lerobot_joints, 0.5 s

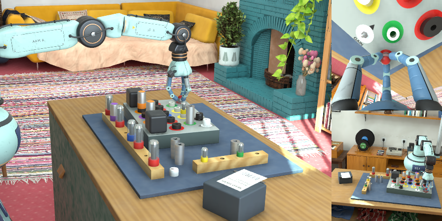R joints -1 72 23 -1 78 -104, 718 12 84, 4 -1 -100, -26 97 -2, 18, tips 0 -19 146, 14 6 146, -16 8 145. Torso joints 311. Base. Camera -61 -1744 646, 36 88 -31, 93 -37 1
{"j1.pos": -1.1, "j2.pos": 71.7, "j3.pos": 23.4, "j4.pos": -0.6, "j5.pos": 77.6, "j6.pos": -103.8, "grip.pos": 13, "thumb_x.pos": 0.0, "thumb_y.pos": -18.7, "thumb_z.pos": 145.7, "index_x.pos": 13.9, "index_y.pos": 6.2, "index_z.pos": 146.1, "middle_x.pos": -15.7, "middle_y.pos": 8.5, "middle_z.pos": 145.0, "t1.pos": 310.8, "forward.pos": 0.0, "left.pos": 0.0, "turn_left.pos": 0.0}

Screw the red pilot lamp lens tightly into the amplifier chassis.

{"j1.pos": -1.3, "j2.pos": 73.8, "j3.pos": 19.2, "j4.pos": -0.6, "j5.pos": 79.7, "j6.pos": -103.6, "grip.pos": 2, "thumb_x.pos": 0.0, "thumb_y.pos": -6.6, "thumb_z.pos": 139.8, "index_x.pos": 4.9, "index_y.pos": -1.8, "index_z.pos": 141.1, "middle_x.pos": -6.5, "middle_y.pos": 2.2, "middle_z.pos": 140.5, "t1.pos": 310.7, "forward.pos": -0.1, "left.pos": -0.1, "turn_left.pos": 0.0}
